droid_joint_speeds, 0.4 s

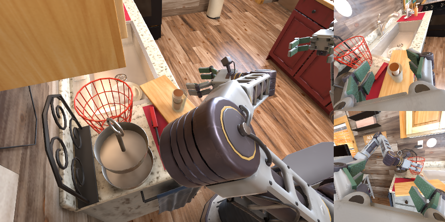R joints 42 21 -10 109 -61 87 -12, 462 -58 372, -28 96 -7, 89 23 -41, 112. L joints -33 135 40 132 -123 87 118, 560 297 248, 70 54 -47, 61 -79 1, 90. Torso joints 347. Camera 122 589 742, 55 -22 -81, -33 -94 4

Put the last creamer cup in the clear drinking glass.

[0.00, 0.00, 0.00, 0.00, 0.00, 0.00, 0.00, 0.00, 0.05, -0.01, 0.12, 0.06, 0.13, 0.10, -0.03, 0.19, 0.000]
